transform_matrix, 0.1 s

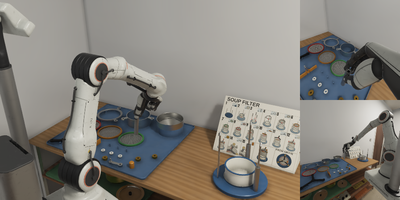R 573 264 254, -22 36 -90, 84 55 1, 12, tips 21 48 177, 34 81 179, 8 81 177, -14 61 80, -31 59 73. Base. Camera -415 -874 1036, 62 66 -42, 71 -70 -4
matrix: -0.499 0.837 -0.225 0.573 0.754 0.547 0.364 0.264 0.428 0.012 -0.904 0.254; gripper: 0.012; thumb: 0.021 0.048 0.177; index: 0.034 0.081 0.179; middle: 0.008 0.081 0.177; ring: -0.014 0.061 0.080; little: -0.031 0.059 0.073
base: 0.000 0.000 0.000

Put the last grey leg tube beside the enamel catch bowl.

matrix: -0.438 0.873 -0.213 0.587 0.792 0.487 0.367 0.206 0.425 -0.008 -0.905 0.278; gripper: 0.000; thumb: 0.023 0.063 0.172; index: 0.032 0.072 0.176; middle: 0.008 0.076 0.175; ring: -0.015 0.061 0.079; little: -0.030 0.059 0.073
